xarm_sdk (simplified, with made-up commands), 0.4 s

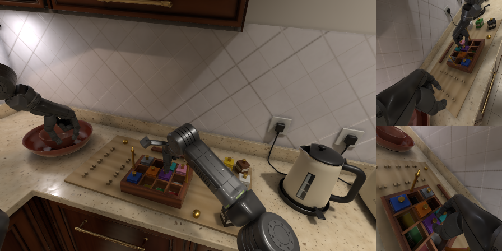R 558 -35 103, -3 7 -100, 88 48 1, 7, tips 15 30 124, 16 60 126, 7 45 63, -10 41 56, -22 42 51. L 443 261 223, 0 0 -100, -87 50 0, 14, tips 15 -26 124, 15 -68 125, 7 -43 74, -10 -40 66, -22 -39 59. Base. Camera 46 -227 588, 85 20 -49, 28 -96 8
right.set_servo_cartesian([557.8, -34.8, 103.2, 179.3, -4.4, 118.7])
right.set_gripper_position(63)
right.move_thumb(15.0, 30.3, 124.1)
right.move_index(15.8, 60.2, 125.6)
right.move_middle(6.7, 44.8, 63.2)
right.move_ring(-10.0, 41.3, 56.0)
right.move_little(-21.9, 42.2, 51.0)
left.set_servo_cartesian([442.8, 261.1, 223.4, 179.9, -0.4, -119.7])
left.set_gripper_position(126)
left.move_thumb(15.1, -26.2, 124.3)
left.move_index(15.0, -67.6, 125.5)
left.move_middle(6.7, -43.4, 73.8)
left.move_ring(-9.8, -39.9, 66.0)
left.move_little(-21.7, -38.7, 59.1)
base.move(0.0, 0.0, 0.0)

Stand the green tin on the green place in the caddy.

right.set_servo_cartesian([558.1, -46.8, 175.1, 179.3, -4.4, 118.7])
right.set_gripper_position(135)
right.move_thumb(15.0, 25.3, 124.1)
right.move_index(14.8, 67.8, 125.7)
right.move_middle(6.7, 44.8, 68.5)
right.move_ring(-10.0, 40.3, 62.0)
right.move_little(-22.1, 40.7, 56.1)
left.set_servo_cartesian([442.6, 261.4, 223.5, 179.9, -0.4, -119.7])
left.set_gripper_position(130)
left.move_thumb(15.0, -25.9, 124.5)
left.move_index(14.9, -67.3, 125.4)
left.move_middle(6.6, -43.5, 73.2)
left.move_ring(-9.8, -39.9, 65.9)
left.move_little(-21.3, -38.8, 59.0)
